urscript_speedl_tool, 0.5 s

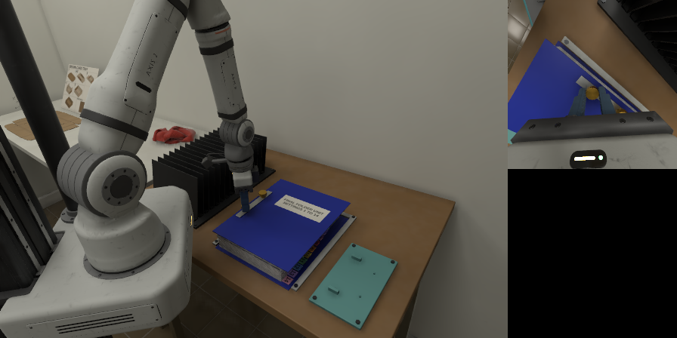R -68 532 742, 0 100 0, -11 0 99, 23. Base. Camera 609, -4 49 87, 100 8 0

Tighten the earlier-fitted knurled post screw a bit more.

speedl(in_tool([-0.001, -0.001, 0.000, 0.01, 0.00, 2.01]), a=5)
rq_move(255)
set_base([0.000, 0.000, 0.000])
